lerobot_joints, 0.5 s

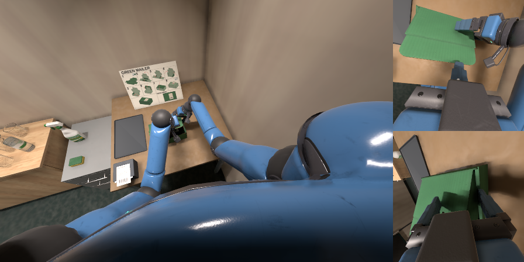R joints -6 27 66 32 -83 6, 621 -44 119, 13 54 -83, 2 -84 -55, 92. L joints -31 13 117 -6 -107 31, 492 -6 251, 39 -12 -91, 3 -99 14, 0. Torso joints 761. Base. Camera 88 -19 870, 47 -15 -87, -30 -95 0
{"right_j1.pos": -5.6, "right_j2.pos": 27.2, "right_j3.pos": 66.4, "right_j4.pos": 32.3, "right_j5.pos": -82.7, "right_j6.pos": 5.6, "right_grip.pos": 97, "left_j1.pos": -30.7, "left_j2.pos": 12.6, "left_j3.pos": 117.2, "left_j4.pos": -5.6, "left_j5.pos": -106.7, "left_j6.pos": 31.2, "left_grip.pos": 0, "t1.pos": 760.8, "forward.pos": 0.0, "left.pos": 0.0, "turn_left.pos": 0.0}

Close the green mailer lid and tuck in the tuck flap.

{"right_j1.pos": -5.3, "right_j2.pos": 27.3, "right_j3.pos": 63.5, "right_j4.pos": 33.0, "right_j5.pos": -80.8, "right_j6.pos": 3.7, "right_grip.pos": 100, "left_j1.pos": -30.3, "left_j2.pos": 13.5, "left_j3.pos": 115.6, "left_j4.pos": -5.4, "left_j5.pos": -106.2, "left_j6.pos": 31.0, "left_grip.pos": 0, "t1.pos": 759.8, "forward.pos": 0.1, "left.pos": 0.0, "turn_left.pos": 0.0}
